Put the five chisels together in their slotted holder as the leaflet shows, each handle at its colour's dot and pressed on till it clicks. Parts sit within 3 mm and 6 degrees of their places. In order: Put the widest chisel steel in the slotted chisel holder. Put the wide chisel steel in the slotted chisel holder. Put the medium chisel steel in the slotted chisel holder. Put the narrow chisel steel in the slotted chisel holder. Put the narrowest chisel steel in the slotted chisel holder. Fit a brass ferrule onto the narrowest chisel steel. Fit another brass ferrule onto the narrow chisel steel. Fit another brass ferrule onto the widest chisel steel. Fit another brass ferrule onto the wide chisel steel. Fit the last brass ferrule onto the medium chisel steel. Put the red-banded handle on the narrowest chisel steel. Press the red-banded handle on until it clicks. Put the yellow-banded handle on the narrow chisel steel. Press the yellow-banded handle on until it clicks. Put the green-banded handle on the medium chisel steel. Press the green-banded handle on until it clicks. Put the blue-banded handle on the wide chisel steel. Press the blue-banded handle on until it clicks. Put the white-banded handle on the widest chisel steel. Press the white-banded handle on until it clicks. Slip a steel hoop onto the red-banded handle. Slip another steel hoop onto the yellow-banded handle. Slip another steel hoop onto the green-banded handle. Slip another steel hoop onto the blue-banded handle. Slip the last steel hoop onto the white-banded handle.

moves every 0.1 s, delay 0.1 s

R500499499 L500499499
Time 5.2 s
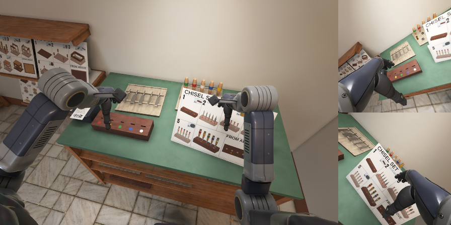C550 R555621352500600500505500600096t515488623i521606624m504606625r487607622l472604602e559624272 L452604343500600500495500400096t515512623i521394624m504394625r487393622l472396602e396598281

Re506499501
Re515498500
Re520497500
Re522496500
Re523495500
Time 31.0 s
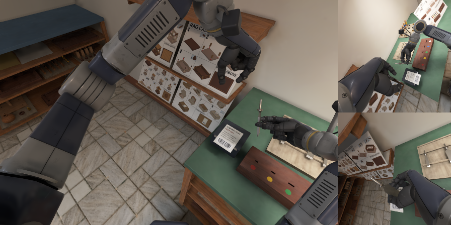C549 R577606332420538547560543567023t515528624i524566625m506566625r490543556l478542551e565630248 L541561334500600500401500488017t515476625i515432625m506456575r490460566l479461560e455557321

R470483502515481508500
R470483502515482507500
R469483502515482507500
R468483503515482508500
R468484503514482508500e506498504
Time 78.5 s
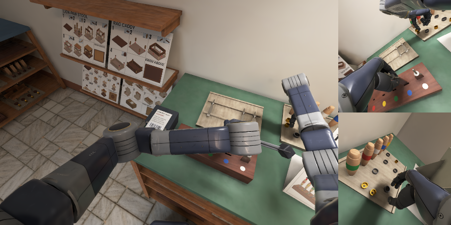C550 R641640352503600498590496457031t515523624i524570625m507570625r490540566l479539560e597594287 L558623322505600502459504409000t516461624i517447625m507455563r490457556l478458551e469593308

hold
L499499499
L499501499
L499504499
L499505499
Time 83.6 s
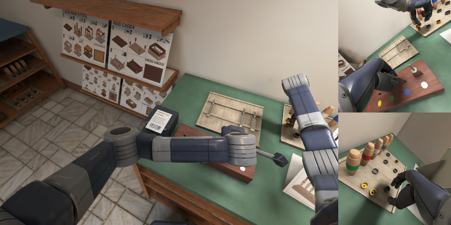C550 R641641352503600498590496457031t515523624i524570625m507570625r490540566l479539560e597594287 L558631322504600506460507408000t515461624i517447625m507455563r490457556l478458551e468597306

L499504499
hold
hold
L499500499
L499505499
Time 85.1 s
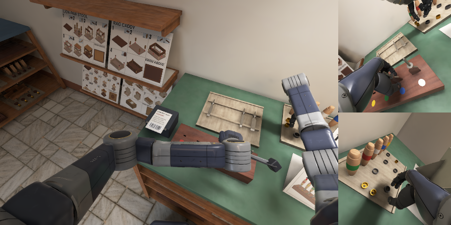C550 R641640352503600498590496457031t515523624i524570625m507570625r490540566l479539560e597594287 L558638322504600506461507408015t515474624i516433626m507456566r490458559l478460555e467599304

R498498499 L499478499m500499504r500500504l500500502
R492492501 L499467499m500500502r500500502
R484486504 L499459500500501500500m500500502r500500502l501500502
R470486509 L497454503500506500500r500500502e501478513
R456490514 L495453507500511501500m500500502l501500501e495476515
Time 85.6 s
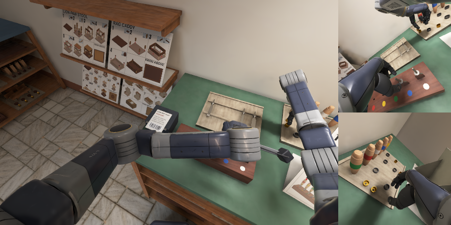C550 R636637353503600498590496457031t515523624i524570625m507570625r490540566l479539560e597594288 L558622323504600506459507409017t515475624i515431626m507456572r490459565l478460558e469594307

R448495517 L491452514499516501500r500501501l500500501e488477515
R447498517500501500500 L488452519498521501500e483477515
R450504516 L486451523499523502500l500501501e482476514
R455508515 L485452525499523502500e484475512
R467510510 L485453526499523501500e488475510
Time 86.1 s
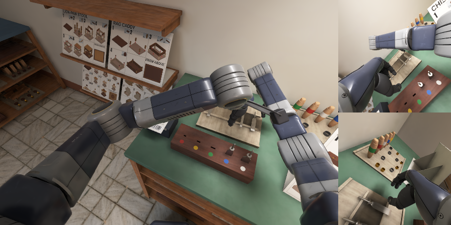C550 R610637363503600498590496456031t515523624i524570625m507570625r490540566l479539560e586593296 L553596332503600503430504429017t515475624i515431626m507456574r490460566l478461559e463581315

R480510505 L485455526499522501500e490473509
R491506501 L485457525499521501500e496473507
L486461524499520501500e502473505
R499499499 L488472518500516501500
L491483512500510501500
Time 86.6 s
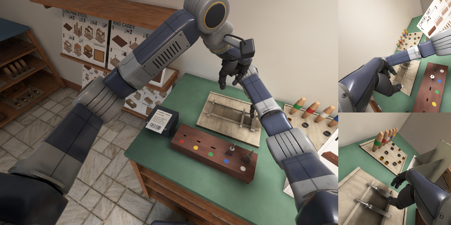C550 R602640366503600498590496456031t515523624i524570625m507570625r490540566l479539560e580593300 L545573347501600500408501462017t515475624i515431626m507456574r490460566l478461559e459566319

L495492506
L498497501500501500500
hold
hold
R500505499
R500513499
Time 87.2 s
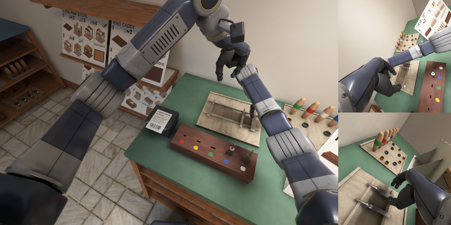C550 R602640366503600498590496456031t515523624i524570625m507570625r490540566l479539560e580593300 L544570349500600499405500468017t515475624i515431626m507456574r490460566l478461559e459563320

R499518499
R499519499
R499517499
R499512498t500505500i500496500m500496500
R499506498t500506500i500495500
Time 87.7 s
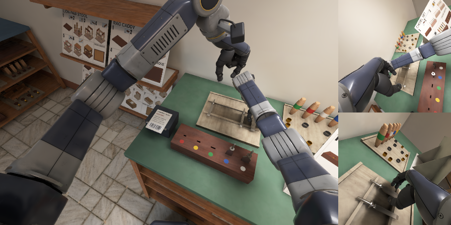C550 R603650366503600498590496456031t515523624i524570625m507570625r490540566l479539560e577594300 L544570349500600499405500468017t515475624i515431626m507456574r490460566l478461559e459563319

Ri500495500m500496500
Rt500505500i500495500m500496500
Rt500504500i500496500m500496500
Rt500501500i499499500m499500500
Rt501506498i499496499m499498499r500500499l500500499
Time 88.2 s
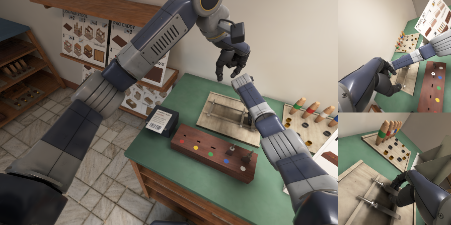C550 R603651366503600498590496456017t515531625i524562626m507563625r490540566l479539560e577594300 L544570349500600499405500468017t515475624i515431626m507456574r490460566l478461559e459563320

Rt501513496i499493498m500495498r500500497l501500497
Rt501515495i499492497m500493497
Ri499492497r500500497l501501497
R499497499t502516495i498491497m499492497r500500497l501500497
R499489499t502517494i498491497r500500497l500500498
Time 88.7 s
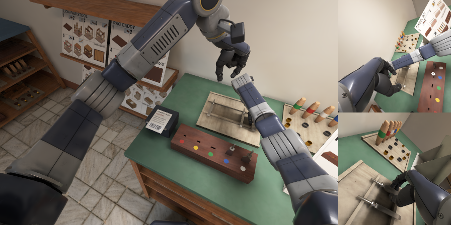C550 R603651366503600498590496456013t515533624i524561625m506562624r490540563l479539557e577594300 L544570349500600499405500468017t515475624i515431626m507456574r490460566l478461559e459563319

R499481499501499500500t502518494r500500497l500500498
R498481498503496503500i499490497r500500497l500500498
R495484496505492506500l500501498
R491484495508488509500r499501498l500501498
R487482495510485512500
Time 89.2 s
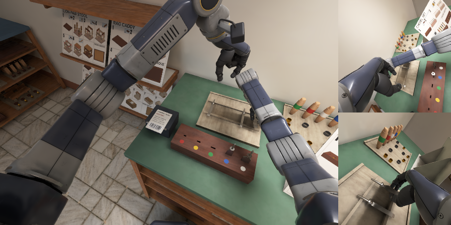C550 R602644366499600502593502462013t515533624i524561625m506562624r491540558l479539553e581597296 L544570349500600499405500468017t515475624i515431626m507456574r490460566l478461559e459563319

R485482494511484513500e516516475
R484482494512484513500r500502499l500501499
R483483495513483513500
R482483495513483514500
R482484495512484514500
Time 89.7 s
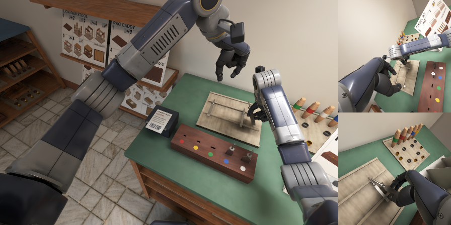C550 R593635364472594520595529495013t515533624i524561625m506562624r490542557l478541551e588607282 L544570349500600499405500468017t515475624i515431626m507456574r490460566l478461559e459563320

R483484494512484513500
R482484494513484513500
R482484494513485514500
R482485495513485514500
R482485495514484513500
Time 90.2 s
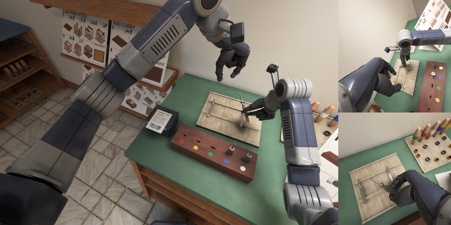C550 R582626362442577527581549532013t515533624i524561625m506562624r490542556l478541551e588614272 L544570349500600499405500468017t515475624i515431626m507456574r490460566l478461559e459563320

R482485494514484513500e497508486
R481485494513485513500e497506488
R482485495514485513500
R481485495514484513500
R481485494514484513500
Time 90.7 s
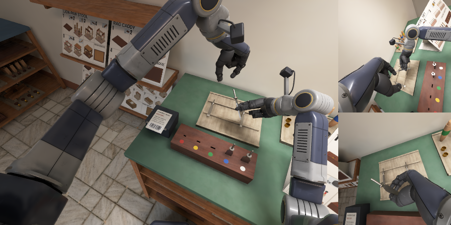C550 R571617360418553524553553566013t515533624i524561625m506562624r490542556l478541551e585619264 L544570349500600499405500468017t515475624i515431626m507456574r490460566l478461559e459563320

R481485494514485513500
R480486494514485513500
R479485494514485513500
R480485494514485512500
R480485494515485512500
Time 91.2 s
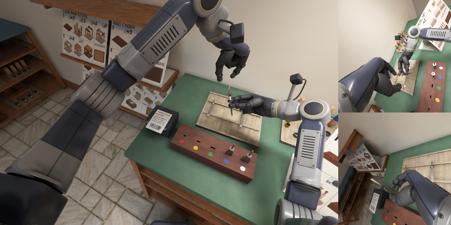C550 R560608356404526508518540590013t515533624i524561625m506562624r490542556l478541551e581622263 L544570349500600499405500468017t515475624i515431626m507456574r490460566l478461559e459563320

R479485494515484512500
R480485494515484512500
R480485493514485511500
R481486492513486510500
R486489493510489508500
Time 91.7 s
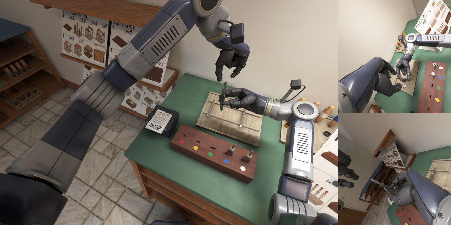C550 R549600352402506483484513598013t515533624i524561625m506562624r490542556l478541551e579621266 L544570349500600499405500468017t515475624i515431626m507456574r490460566l478461559e459563320

R491493494507493506500
R495497496
hold
R499499499500500500500
hold
L498501499
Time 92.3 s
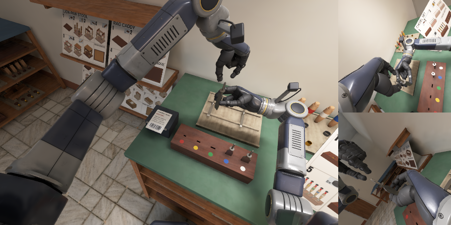C550 R545596350404500472472500596013t514533624i524561625m506562624r490542556l478541551e578621269 L544570349500600499405500468017t515475624i515431626m507456574r490460566l478461559e459563320

L499507499501500500500
L500514500502501500500
Rt503517494m500492497r500501499 L500521499503501500500
L499526499t500496500i500505500
L498529499502500500500t500495500i500506500
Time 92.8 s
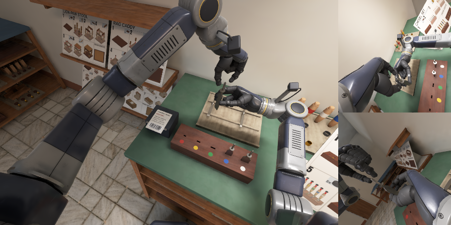C550 R546596350404500472472500596013t515533624i524561625m506562624r490542556l478541551e578621269 L544576350500600502405501469017t515475624i515431626m507456574r490460566l478461559e458567319

L499527499t500495500i500506500
L499521498t500496500i501506500
L499514498t500496500i501506500
L499507499t500496500i501506500
Lt499496500i500506500
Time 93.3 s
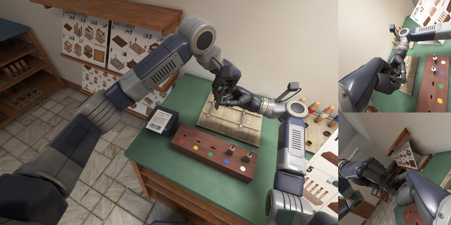C550 R546596350404500472472500596013t515533624i524561625m506562624r490543556l478541551e578621269 L544589350500600504405501469005t515468624i516440626m507456574r490460566l478461559e456576318

Lt499496500i500506500
Lt500495500i501506499
Lt500495500
Lt500499499
Lt501495498i501507498r500500499
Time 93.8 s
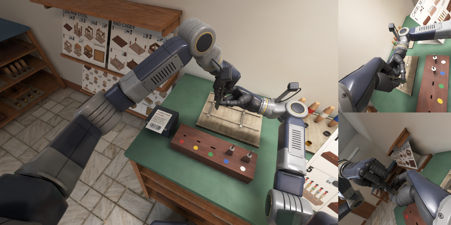C550 R545596350404500472472500596013t515533624i524561625m506562624r490543556l478541551e578621269 L544590350500600504405501469000t515463625i517447626m507456574r490460566l478461559e456576318

Lt501491497i502512496m500500497r500500497l501499498
Lt501488496i502514495
Lm500500497r500500497l501499497
Rt502513496i498492498m500494498 Lm500500497r500500497
Rt501504499i499497499m500498499 Lm500500497l501500498
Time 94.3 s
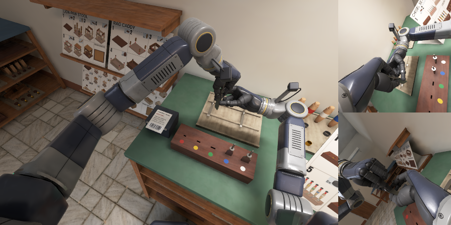C550 R545596350404500472472500596013t515533624i524561625m506562624r490543556l478541551e578621269 L544590350500600504405501469000t515462624i516448626m507456571r490460563l479460557e456576318

R499499499500499500500t500499500i500501500m500501500 Lm500500497r500500497l500500498
Rt500498500i501502500m500502500
R500500499t500497500i500503500m500503500 Lm500500497r500499497l500500498
R506500501t500496500i500504500m500504500
R511499502t500494500i500506500m500506500r500498504l500500503 Lm500500497r500499498l500499498
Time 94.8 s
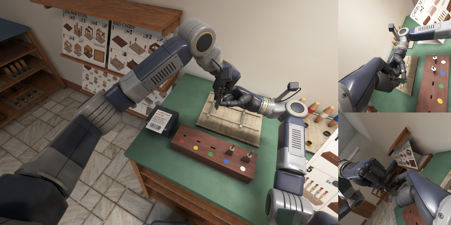C550 R546597350404500471471500596019t515530624i524564625m506565625r490543556l478541551e578620269 L544590350500600504405501469000t515463624i517448626m507456566r490459559l478460553e456576318

R512498503i500505500m500504500r500499504l500499503
R510499502r500498507l501498506 Lm500499498r500499498l500499498
R505499501m500501501
Rt500499500r500500503l500500503
R499499499r500500502l500500502 Lm500500499r500498499
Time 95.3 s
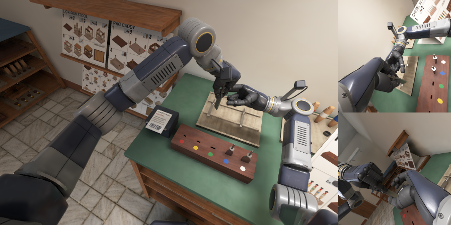C550 R551596352404500471471500596030t515525624i524569625m506570625r490540563l479539557e581618271 L544590350500600504405501469000t515463624i517448626m507455563r490458556l478459551e455576318

Rr500500502l500500502
hold
Rr500500501
R499500498r500500501
R499501498
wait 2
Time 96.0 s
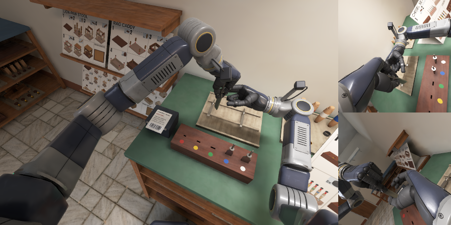C550 R551597352404500471471500596031t515524624i524569625m506570626r490540566l478539560e581618271 L544590350500600504405501469000t515463624i517448626m507455563r490457555l478459551e456576318

hold
R503497500499502496500t501502500i500499500m500498500 L495494497500499500500
R507495501497505492500t501507499i500496499m500496499r500500498l500500499 L491491494500497500500
R512493501495509488500t500502500i500498500m500498499r499500500l501500500 L491499489500491499500e489504500
R515492501493511484500t500506499i500496500m500496499r500500499l501500499 L494512483499486498500e488513497
R518491502492513482500t500497501i500501501m500501501r500500501l500500501 L498523481499482497500e491522493
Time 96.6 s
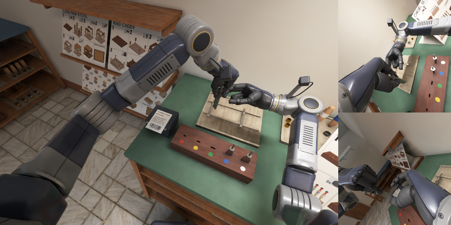C550 R555596352403509478479508597024t515528624i524567625m506567625r490540565l479539559e583618270 L542588348500600504407502462000t515463624i517448626m507455563r490457555l478459551e453577318

R519492503492514482500m500501501e519490498 L501528481499479497500e495524491
R520493502492514482500i500502500 L502531481499478496500e498524490
R521493502492514482500t500499500 L503531481499478496500
R521494502493514482500 L503530482498478496500
R521495501493515482500 L503530483498479497500
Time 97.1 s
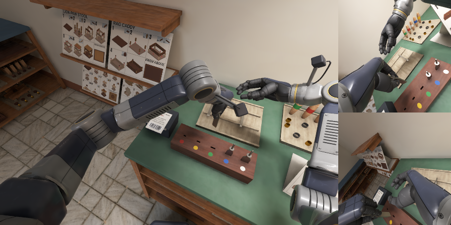C550 R566593355408540499510526596027t515526625i524567626m506567626r490540566l478539560e592613269 L543604338506600503429506430000t515463624i517448626m507455563r490457555l478459551e450590313

R521496500493515483500 L502530484499479497500
R522497500494516483500 L501528486500481497500
R522497500494516483500 L501521489500486498500
R523499499494516483500 L500513493499491499500
R524501498494516483500 L499506497500495499500
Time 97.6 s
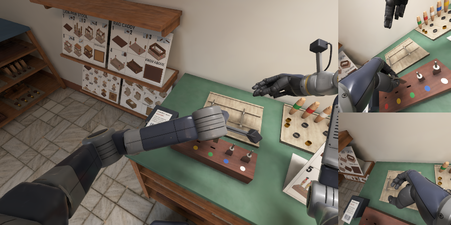C549 R580593357428568517547528584026t515526624i524568625m506567626r490540566l478539560e599607270 L544619330511599504458508409000t515463624i517448626m507455563r490457555l478459551e454600306

R525502498494517484500 Le500499501
R525502497495517484500 L499499499500500500500
R526504496495518484500 L499499499
R528505495495518485500e508492499
R529506495496519486500e507492499
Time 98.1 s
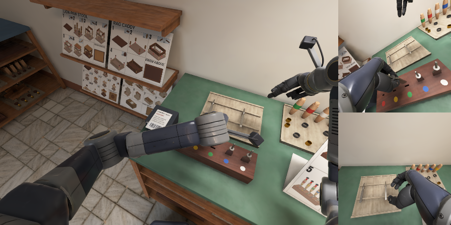C550 R596595356460588527578517560027t515526624i524568625m506567626r490540566l478539560e604602271 L544621330511599504462508408000t515463624i517448626m507455563r490457555l478459551e455601306

R531508494495520486500
R532508494495520487500
R534509493495520488500
R537510492495521489500 Lt503489496i502511496
R540510490495522491500e505493502
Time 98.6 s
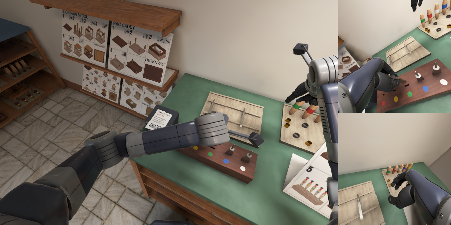C550 R615600353493596527597499526027t515526624i524568625m506567626r490540566l478539560e606599271 L544621330511599504462508408000t515463624i517448626m507455563r490457555l478459551e455601306

R543510489494522494500e506490503
R548510487493522497500e505488505
R550510485492522499500e505486508
R550509483491521502500e506482510
R547507482491518505500e506479511
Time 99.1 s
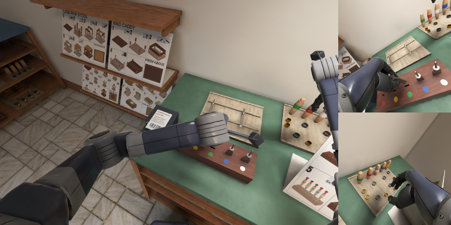C550 R642607346511599512598491485027t515526624i524568625m506567626r490540566l478539560e609593273 L544621330511599504462508408000t516463624i517448626m507455563r490457555l478459551e455601306

R536504484492513506500
R523501488495507504500
R510499493498503502500
hold
hold
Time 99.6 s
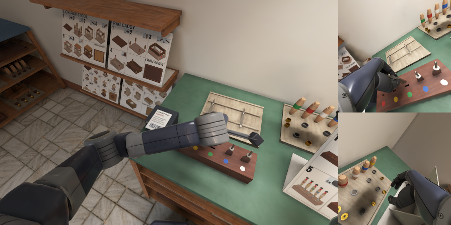C550 R659609338504600499594496465027t515526624i524568625m506567626r490540566l478539560e611585277 L544621330511599504462508408000t516463624i517448626m507455563r490457555l478459551e454601306

hold
hold
L500500500498502503500
L501501500496504506500
L501502500496505506500
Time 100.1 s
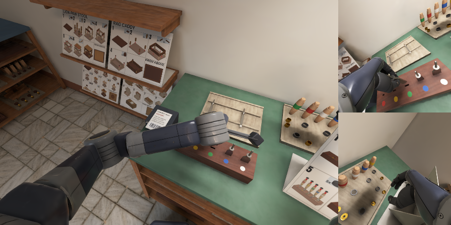C550 R659609338504600499594496465027t515526624i524568625m506567626r490540566l478539560e611585277 L544621330509600503461506408000t516463624i517448626m507455563r490457555l478459551e455600306

L501503500497504505500
L500503500498502503500
L499503499
L499504498
L499505498
